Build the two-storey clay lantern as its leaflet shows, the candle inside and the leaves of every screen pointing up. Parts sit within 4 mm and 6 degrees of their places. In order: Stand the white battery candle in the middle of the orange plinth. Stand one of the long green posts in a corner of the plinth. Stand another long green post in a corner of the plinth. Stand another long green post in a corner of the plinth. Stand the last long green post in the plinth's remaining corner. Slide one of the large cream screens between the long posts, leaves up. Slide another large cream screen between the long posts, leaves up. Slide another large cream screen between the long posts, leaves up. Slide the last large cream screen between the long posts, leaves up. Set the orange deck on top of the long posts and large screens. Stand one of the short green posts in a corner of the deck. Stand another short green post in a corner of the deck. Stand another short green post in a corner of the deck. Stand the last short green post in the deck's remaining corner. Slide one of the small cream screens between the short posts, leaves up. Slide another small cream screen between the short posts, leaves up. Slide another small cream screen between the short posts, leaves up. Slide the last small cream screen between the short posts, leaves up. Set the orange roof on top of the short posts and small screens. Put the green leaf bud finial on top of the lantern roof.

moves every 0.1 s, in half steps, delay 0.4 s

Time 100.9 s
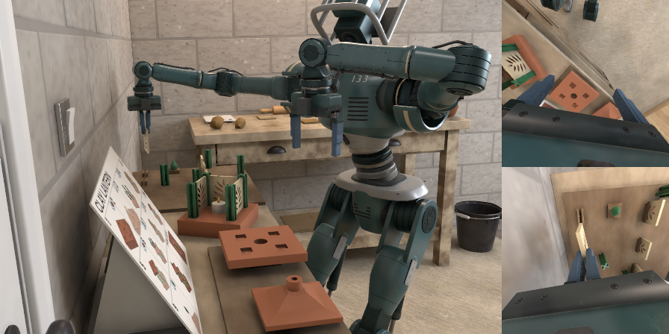C514 R408577680498600501594501533006e478538703 L535564526500600500564500423110e603519495

R552478399500478497500
R551482401499480499500
R550486401499480499500
R552488399499478499500
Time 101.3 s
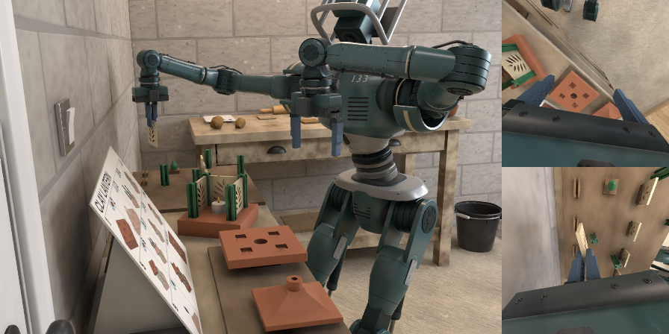C514 R418568661499600501588501548006e477536702 L535564526500600500564500423110e603518495

R552490399499478499500
R552492402500478500500e478486452
R552494399500478500500
R551494401499480499500
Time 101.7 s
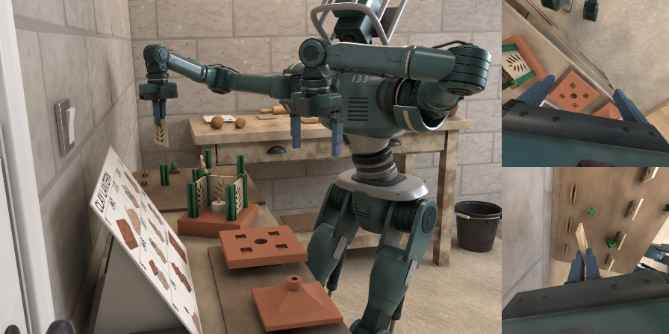C514 R428565640499600501580500560006e473535696 L535564526500600500564500423110e603519495

R550498401499480499500
R551498401500478500500
R552500402500478500500e486486424
R552500399499480499500
